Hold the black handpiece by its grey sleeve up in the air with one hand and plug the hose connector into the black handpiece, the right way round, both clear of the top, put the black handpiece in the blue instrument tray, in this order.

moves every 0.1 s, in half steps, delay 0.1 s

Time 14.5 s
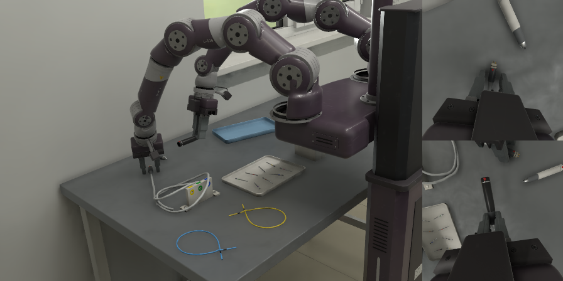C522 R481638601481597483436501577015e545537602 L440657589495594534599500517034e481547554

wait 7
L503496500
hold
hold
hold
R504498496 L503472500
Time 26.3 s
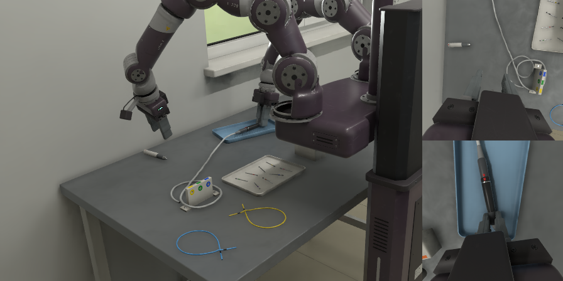C522 R539658670479597484439500579015e574544648 L455617569515592536562520424046e496516537

hold
hold
hold
hold
hold
R501494499
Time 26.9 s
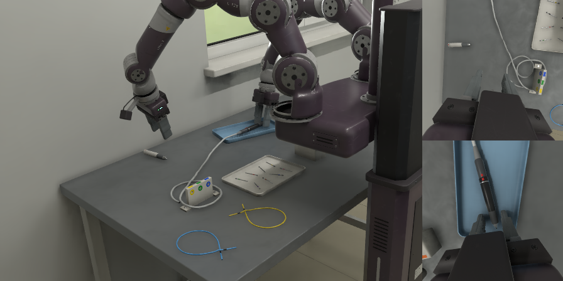C522 R539658670479597484439500579038e574544648 L455617569515592536562520424046e496516537

R501478499
R504458499
R510438504
R517424509
R528418517
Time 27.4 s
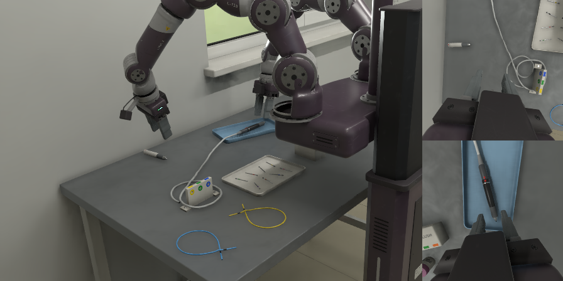C522 R541645671479597484439500579038e578534645 L455617569515592536562520424046e496516537

R535418524
R535430524
R529446522
R518470513
hold
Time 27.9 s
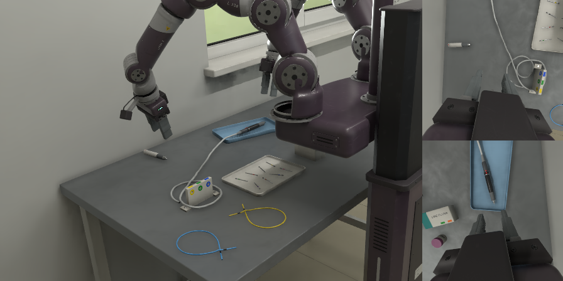C522 R548629677479596484439500579038e585524643 L455617569515592536562520424046e496516537

hold
R501498499
hold
hold
hold
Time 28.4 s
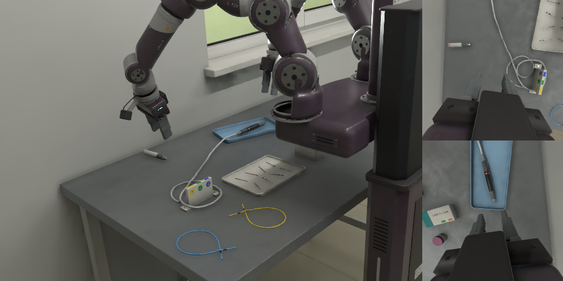C522 R548629677479596484439500579038e585524643 L455617569515592536562520424046e496516537

hold
hold
hold
hold
hold
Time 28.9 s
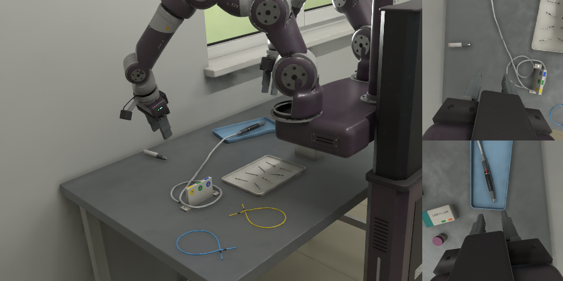C522 R548629677479596484439500579038e585524643 L455617569515592536562520424046e496516537

done
